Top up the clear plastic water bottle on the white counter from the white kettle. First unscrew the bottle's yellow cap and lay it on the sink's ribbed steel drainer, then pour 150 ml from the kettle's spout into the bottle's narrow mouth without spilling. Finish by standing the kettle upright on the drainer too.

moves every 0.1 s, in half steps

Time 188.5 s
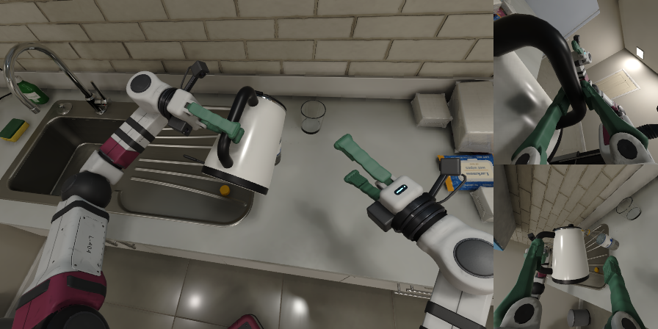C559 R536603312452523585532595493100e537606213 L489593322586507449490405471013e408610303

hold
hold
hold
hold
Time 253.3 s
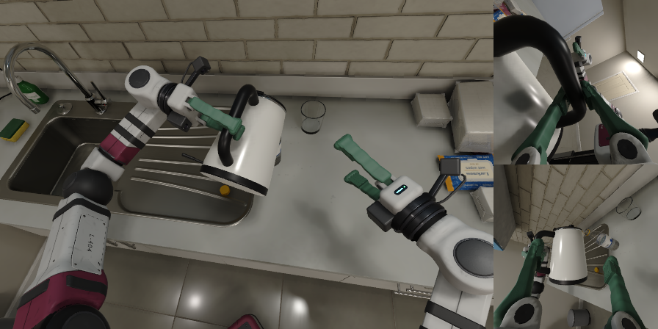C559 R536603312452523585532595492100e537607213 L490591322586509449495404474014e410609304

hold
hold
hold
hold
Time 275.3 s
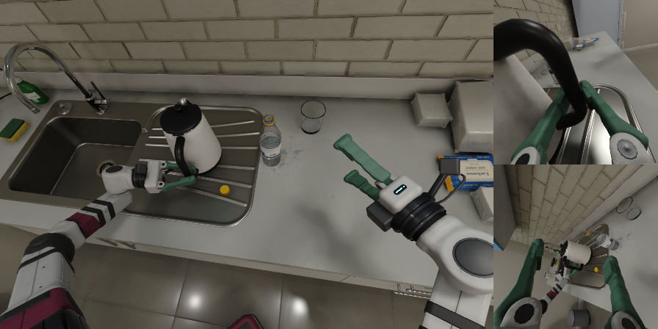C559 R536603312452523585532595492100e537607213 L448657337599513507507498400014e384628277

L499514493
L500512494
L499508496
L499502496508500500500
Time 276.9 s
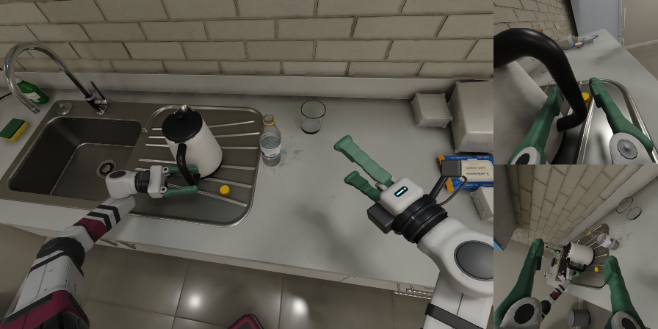C559 R536603311452523585532595493100e537607213 L447663336599513507507502400046e387632277

hold
hold
L501500501
L501502504
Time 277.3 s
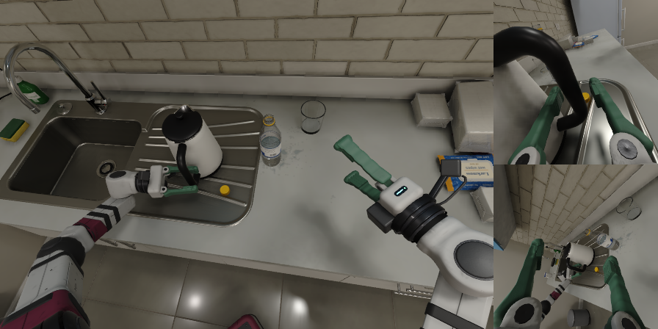C559 R536603311452523585532595493100e537607213 L447663337599513507507502400046e387632277

hold
hold
hold
hold
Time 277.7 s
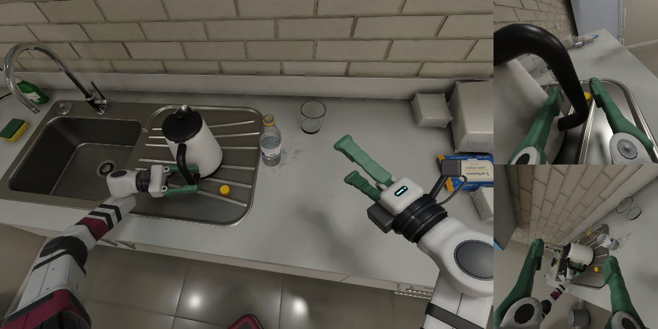C559 R536603311452523585532595493100e537607213 L447663337599513507507502400046e388633277

L493498498
L484498498
L472496500
L460492497
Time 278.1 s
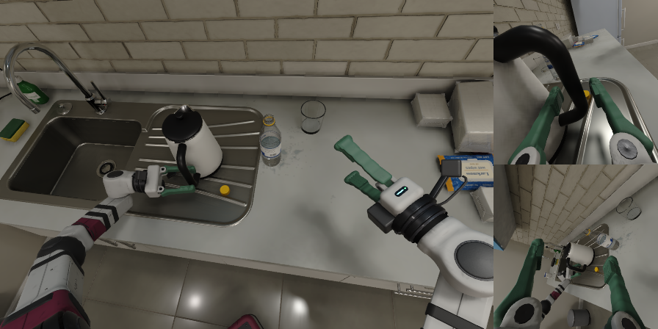C559 R536603311452523585532595493100e537607213 L444663337599513507507501400046e387632277

L452488494
L448482492
L451470486
L458458482
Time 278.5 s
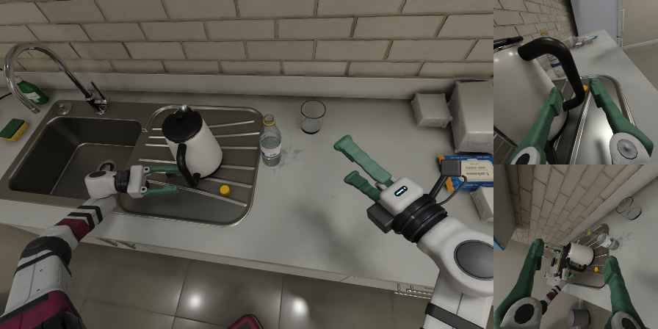C559 R536603311452523585532595493100e537607213 L434660336599513507507502400046e381626275

L466452480
L478454480
L485466484
L490478490
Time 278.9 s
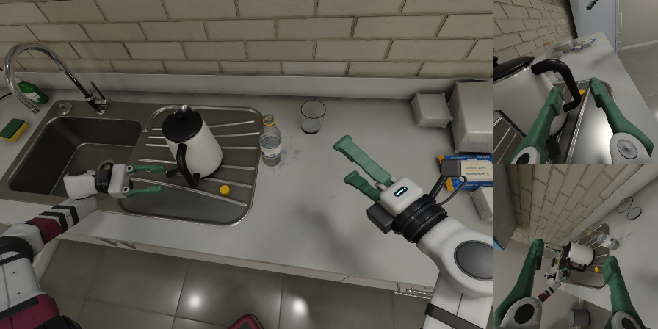C559 R536602311452523585532595493100e537607213 L427649331599514507507502400046e373614273

L497488497
hold
hold
hold
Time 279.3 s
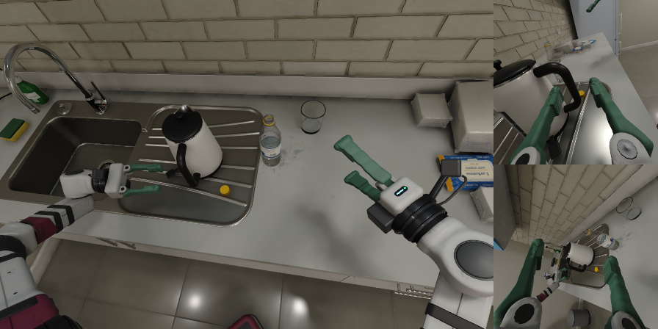C559 R536603311452523585532595493100e537607213 L427648331599513507507502400046e372612273

L500500497
hold
hold
hold
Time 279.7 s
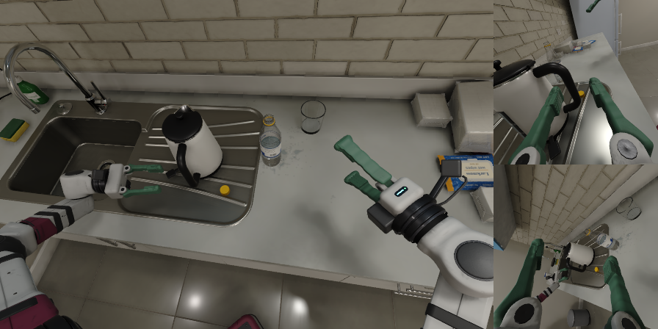C559 R536603311452523585532595493100e537607213 L427648330599513507507502400046e372612272

hold
hold
hold
hold
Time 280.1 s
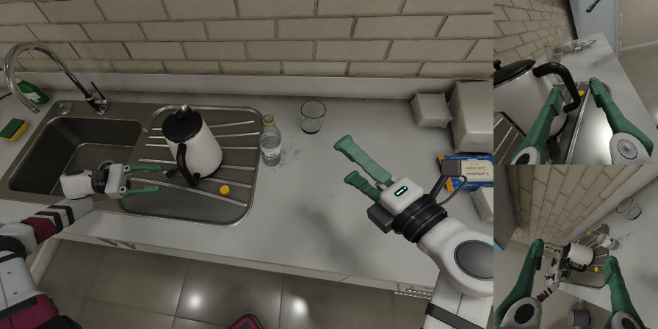C559 R536603311452523585532595493100e537607213 L427648330599513507507501400046e372612272

hold
hold
hold
hold
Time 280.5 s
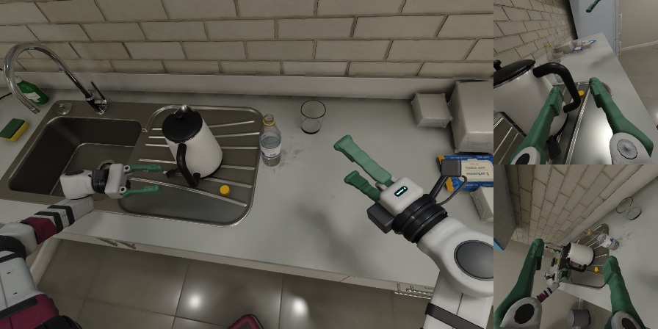C559 R536603311452523585532595493100e537607213 L427648330599513507507502400046e372612272

done
